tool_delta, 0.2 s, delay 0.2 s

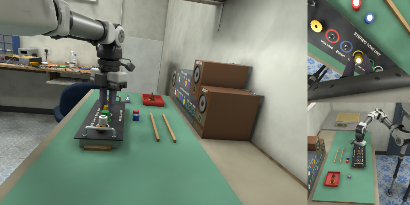R -128 201 581, 1 100 -1, 87 -1 -49, 23. Base. Camera 272, 3 27 96, 99 -12 0

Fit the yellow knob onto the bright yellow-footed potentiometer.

R502500518501500500477 B500500500
